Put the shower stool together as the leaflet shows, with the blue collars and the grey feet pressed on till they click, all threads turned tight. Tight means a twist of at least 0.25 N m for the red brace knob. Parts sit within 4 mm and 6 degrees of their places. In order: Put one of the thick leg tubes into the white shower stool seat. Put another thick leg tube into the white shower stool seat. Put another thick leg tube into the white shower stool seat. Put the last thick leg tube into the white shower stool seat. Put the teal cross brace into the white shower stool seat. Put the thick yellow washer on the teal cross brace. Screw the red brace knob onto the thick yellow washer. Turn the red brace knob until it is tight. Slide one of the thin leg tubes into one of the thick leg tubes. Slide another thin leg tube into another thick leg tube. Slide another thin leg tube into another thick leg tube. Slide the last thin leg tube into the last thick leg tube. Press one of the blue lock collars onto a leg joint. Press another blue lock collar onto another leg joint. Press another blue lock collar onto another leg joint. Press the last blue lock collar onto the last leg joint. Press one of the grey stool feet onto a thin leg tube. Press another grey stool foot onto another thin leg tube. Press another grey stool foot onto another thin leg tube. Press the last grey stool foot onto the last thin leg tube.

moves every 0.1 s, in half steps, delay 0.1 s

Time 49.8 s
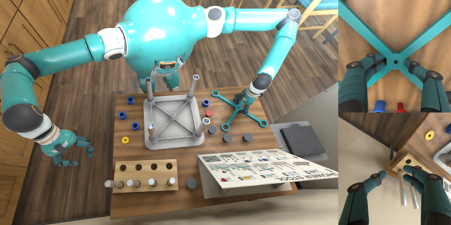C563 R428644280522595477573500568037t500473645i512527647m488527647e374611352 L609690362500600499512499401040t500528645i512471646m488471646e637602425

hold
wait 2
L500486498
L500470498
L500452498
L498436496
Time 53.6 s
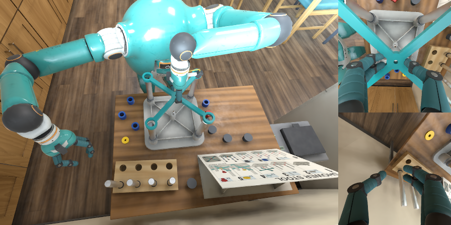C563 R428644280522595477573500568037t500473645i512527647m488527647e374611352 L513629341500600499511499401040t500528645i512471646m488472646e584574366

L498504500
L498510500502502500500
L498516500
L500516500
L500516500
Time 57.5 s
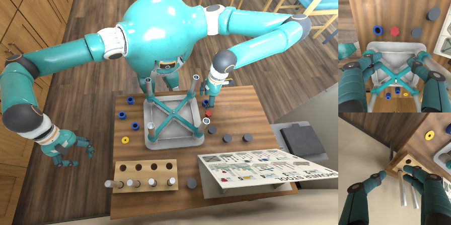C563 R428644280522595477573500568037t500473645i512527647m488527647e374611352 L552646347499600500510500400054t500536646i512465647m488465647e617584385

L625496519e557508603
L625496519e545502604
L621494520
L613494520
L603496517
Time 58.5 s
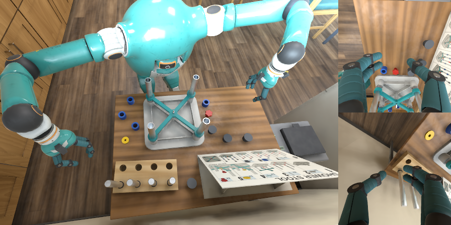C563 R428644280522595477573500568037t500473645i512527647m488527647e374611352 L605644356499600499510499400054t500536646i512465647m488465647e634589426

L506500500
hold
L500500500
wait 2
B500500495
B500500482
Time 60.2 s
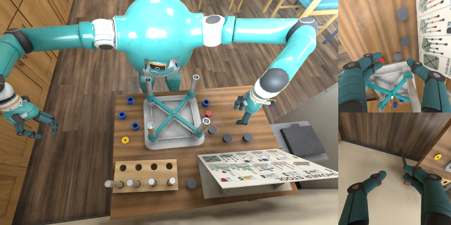C563 R388644303515595472589500545037t500473645i512527647m488527647e356611387 L582644327500600500482500402054t500536646i512465647m488465647e627589387

hold
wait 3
Lt500504501i500496501m500496501
Lt500516503i500485503m500484503
Lt500529502i500473502m500473502
Lt500533499i500471500m500471500
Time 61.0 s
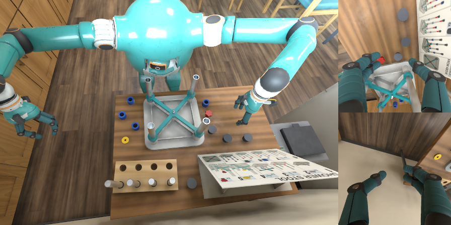C563 R388644303515595472589500545037t500473645i512527647m488527647e356611386 L582644327500600499482499402071t500544648i512457649m488457649e627589388

Li500474497m500474497
Lt500513497
Lt500506498
hold
Lt500499500i500502500m500502500
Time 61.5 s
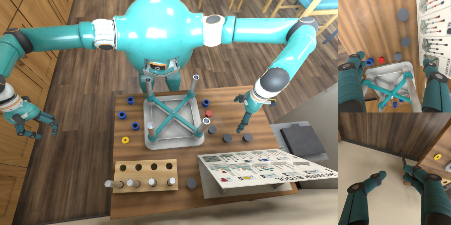C563 R388644303515595472589500545037t500473645i512527647m488527647e356611386 L582644327500600499482499402126t500574646i512427647m488427647e627589388

L490500505500494500500t500488500i500511500m500511500
L474498509500484500500i500512500m500512500
L451498517500470500500t500489499i500511499m500511499
L431498522500458500500t500493499i500510499m500510499
L411498527500446500500t500494500i500511500m500511500
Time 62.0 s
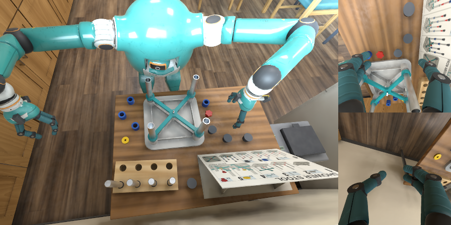C563 R388644303515595472589500545037t500473645i512527647m488527647e356611386 L575644330500600499498499400105t500562646i512440647m488440647e626589386

L400500531500436500500t500495500i500512500m500512500
L392504532500432500500t500494500i500513499m500513499e454480434
L387508528500432500500t500493500i500512495m500512495e444476427
L383514524500434500500t500492500i500512489m500512489
L381520520500438502500t500491500i500513486m500513486
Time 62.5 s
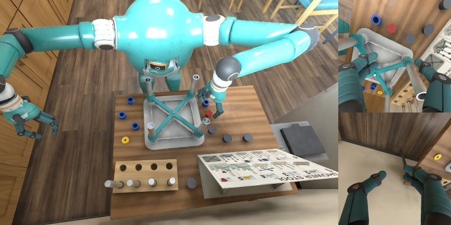C563 R388644303515595472589500545037t500473645i512527647m488527647e356611386 L546645338500600499554499416077t500553646i512458644m488458644e616584370

L380524512500442502500t500491497i500505493m500505493
L380528506500446502500t500491493i500503494m500504494e396490421
L380532498500450502500t500491489i500501497e388492430
L381534492500454502500t500489486i500502497m500502497
L383534482500458502500t500489495i500503499m500503499
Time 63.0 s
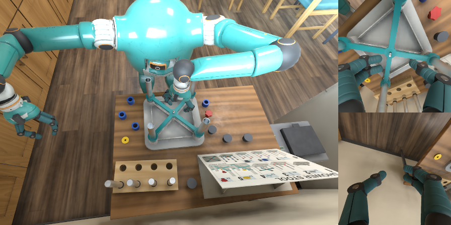C563 R388644303515595472589500545037t500473645i512527647m488527647e356611386 L517651340500600500586500449055t500540640i512468632m488468632e590582348

L382534472498462502500t500503502i500500499m500500499
L384534464498464502500t500502501
L388532456498466500500t500499496i500501499m500501499
L391532448500468500500t500490496i500507498m500507498e385516490
L395534441500470502500t500499497i500500501m500499500e386508502
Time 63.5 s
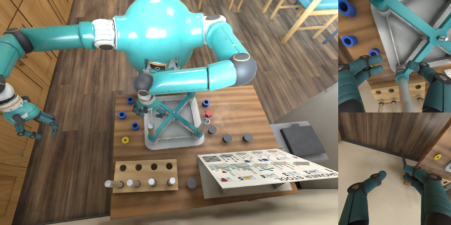C563 R388644303515595472589500545037t500473645i512527647m488527647e356611386 L482661331501600500599499485047t500533632i512469630m488470630e558587337

L399538437498472502500t500501498i500498501m500498501e384514510
L402542435496472502500t500503498i500496501m500496501e390540512
L415546440496472502500e405558513
L435552451498476502500e417558516
L456550464498480502500e441552515
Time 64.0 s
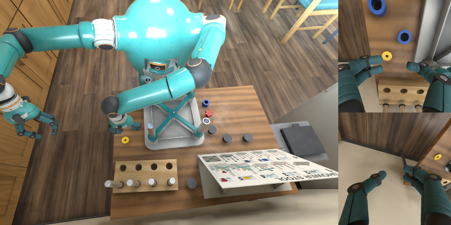C563 R388644303515595472589500545037t500473645i512527647m488527647e356610386 L457673315500600500599500511046t500532630i512469631m488469631e528595339

L475544477498486502500e464542510
L489534487498490500500e478526507
L498524492498492500500e486508505
L498514496
L500506498
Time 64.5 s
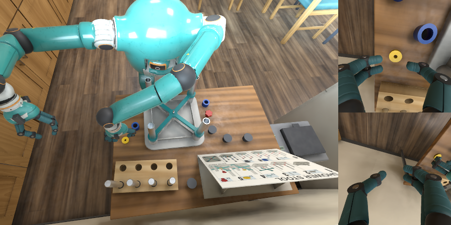C563 R388644303515595472589500545037t500473645i512527647m488527647e356611386 L452682311500600499598500522046t500532629i512469631m488469631e517605342

hold
hold
hold
L504516498502500502500
L506532498
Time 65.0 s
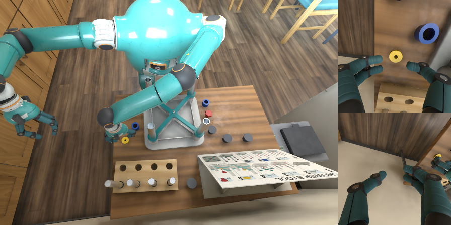C563 R388644303515595472589500545037t500473645i512527647m488527647e356611386 L452683311500600499598501522046t500532629i512469631m488469631e517605342

L506542498
L502542500500498500500t500498500i500504500m500504500
L502534502t500490500i500512500m500512500
L500524500t500488500i500512500m500512500
L500512500t500488500i500512500m500512500
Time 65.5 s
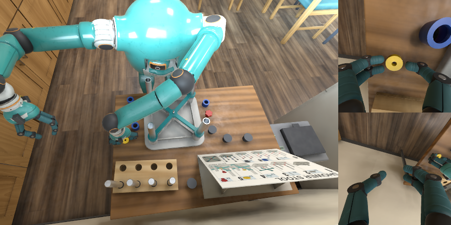C563 R388644303515595472589500545037t500473645i512527647m488527647e356611386 L453693311499600500597501523036t500527630i512475631m488475631e517611342

Lt500494500i500505500m500505500
Lt500503499i500501499m500501499
L500504500t500501497i500503497m500503497
Lt500498497i500505497m500505497
Lt500496498
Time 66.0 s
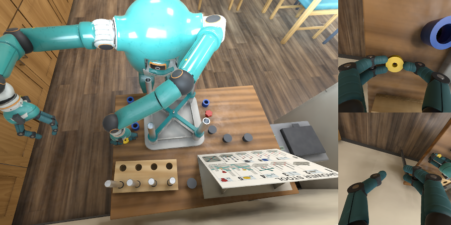C563 R388644303515595472589500545037t500473645i512527647m488527647e356611386 L453694310499600500597501523029t500525629i512479630m488479630e517612342

Lt500494499i500505499m500506499
Li500505499
Lt500494499
Lt500494498i500506498m500506498
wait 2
L500492500
L502478502500502500500
L502458504500506500500
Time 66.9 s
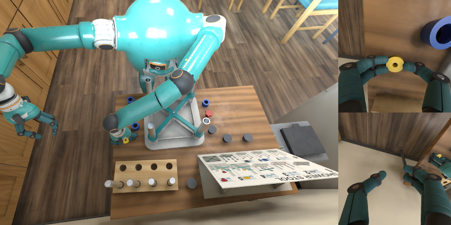C563 R388644303515595472589500545037t500473645i512527647m488527647e356611386 L453694310499600500597501523028t500524629i512480631m488480631e517611342

L504444508500510500500
L515430521500524500500
L530420536500538500500
L549420548500546500500
L563426557502548498500
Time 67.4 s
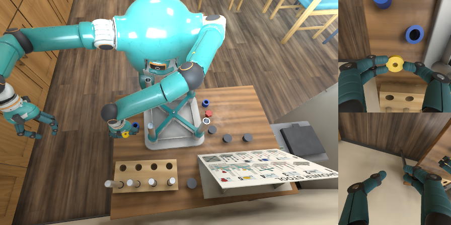C563 R388644303515595472589500545037t500473645i512527647m488527647e356611386 L456677315499600499600501505028t500525629i512480631m488480631e524598340

L579436556502544498500
L589448553502538500500
L599460547502530500500
L606470542502524498500
L610478536502518498500
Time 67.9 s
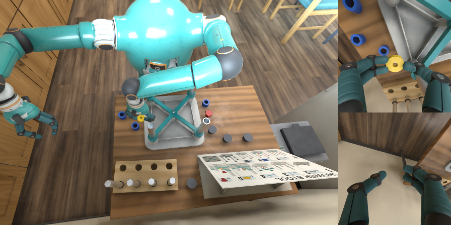C563 R388644303515595472589500545037t500473645i512527647m488527647e356611386 L477662329499600499595501468028t500525629i512480631m488480631e549582339

L610484532502512500500
L600492529502510500500e595482525
L587500523502508498500
L567504517502506498500
L551510513502504498500
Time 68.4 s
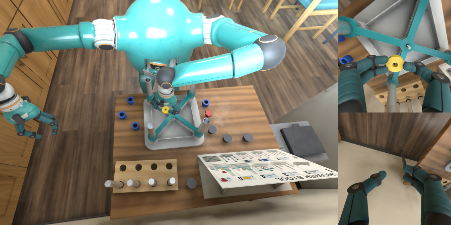C563 R388644303515595472589500545037t500473645i512527647m488527647e356611386 L504658338499600499590501457027t500525629i512480631m488480631e576576344

L534516508
L520516505500502500500
L508512502500502500500
hold
L500502500
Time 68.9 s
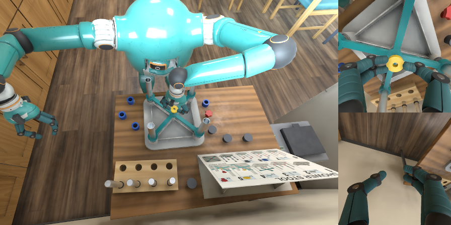C563 R388644303515595472589500545037t500473645i512527647m488527647e356611386 L513661340499600499589501454027t500525629i512480631m488480631e584578346

hold
hold
L498506500498500498500
L496512500496500494500
L496516500
L498516500
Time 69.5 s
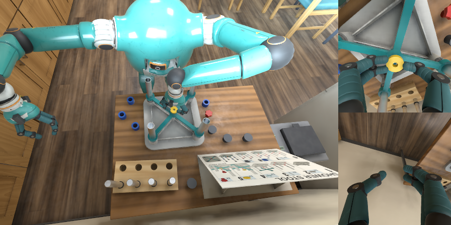C563 R388644303515595472589500545037t500473645i512527647m488527647e356611386 L512663340502600498589497454027t500525629i512480631m488480631e582578345

L500518500
L500520500
L500522500
L500522500
L500514500
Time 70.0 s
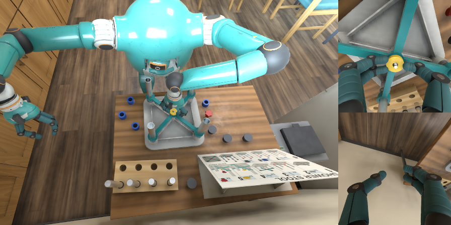C563 R388644303515595472589500545037t500473645i512527647m488527647e356611386 L512669340502600498589497454027t500525629i512480631m488480631e580581344

hold
hold
Lt500497500i500503499m500503499
Lt500501500i500501500m500501500
Lt500502500i500498500m500498500
Lt500503499i500497500m500497500
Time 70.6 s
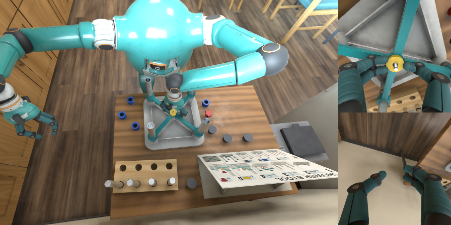C563 R388644303515595472589500545037t500473645i512527647m488527647e356611386 L512670340502600498589497454029t500526629i512480631m488480631e580582343

Lt500504500i500495500m500495500
L500498500t500506500i500492500m500492500
L500488500t500503501
L500476500t500501500
L500462500
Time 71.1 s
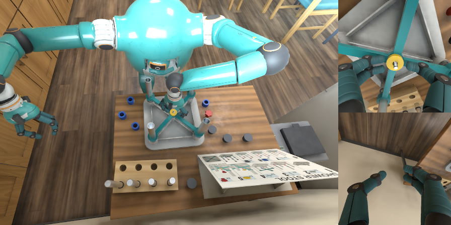C563 R388644303515595472589500545037t500473645i512527647m488527647e356611386 L512668340502600498589497455042t500531629i512472631m488472631e580581343

L504450498t500499500e511470517
L518436495e525466527
L536428492e544466538
L563438489e569476548
L587456483502500500500
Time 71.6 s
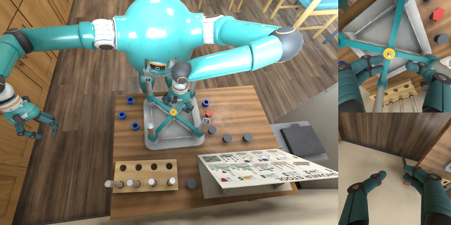C563 R388644303515595472589500545037t500473645i512527647m488527647e356611386 L516654339502600498589497455042t500530629i512471631m488471631e586574350

L603474481502500502500
L611486480
L613492480
L613494478502500500500
L613494478e562520571
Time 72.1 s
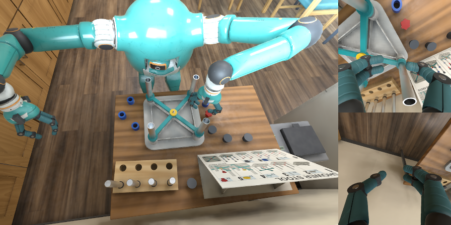C563 R388644303515595472589500545037t500473645i512527647m488527647e356611386 L547646334500600498589499454042t500530629i512471631m488471631e610577367

L611492478e552516569
L601492481500500500500e539516560
L589494483
L569494486
L554496489
